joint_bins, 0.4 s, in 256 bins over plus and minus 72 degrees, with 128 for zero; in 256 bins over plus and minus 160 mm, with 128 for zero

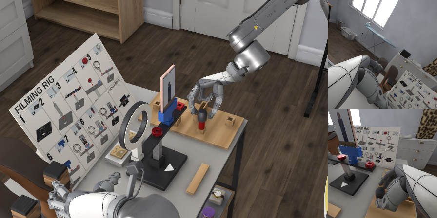R joints 101 86 -108 128 -125 31 -77, 525 -208 90, 5 53 -85, 100 -10 0, 37, tips 14 24 134, 26 78 136, 7 78 135, -11 44 71. L joints 23 84 5 103 -91 51 -97, 618 348 330, 45 -78 -43, -83 -54 12, 104, tips 9 10 133, 25 -112 135, 6 -113 135, -11 -113 131. Torso joints 527. Base. Camera 249 893 1072, 26 -71 -65, -94 -34 0

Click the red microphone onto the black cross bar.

127 127 129 128 127 128 129 59 129 130 128 128 122 128 128 123 128 128 128 128 128 128 128 128 128 128 128 255 128 128 128 128 128 128 128 128 128 128 128 128 128 128 128 128
